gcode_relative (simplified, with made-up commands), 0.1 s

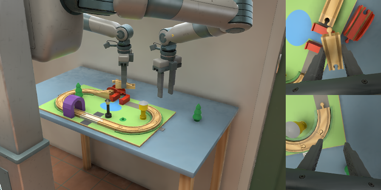R 508 -240 112, 0 1 -100, 94 -34 -1, 53. L 537 7 85, 0 0 -100, 85 53 0, 38. Base. Camera -573 -768 678, 77 46 -43, 52 -85 2

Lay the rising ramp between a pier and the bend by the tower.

T1 G91 G1 X5.9 Y-23.7 Z-1.0
T2 G91 G1 X-7.4 Y-19.2 Z-0.4 A-0.4 B-0.1 C-6.2 S28.5
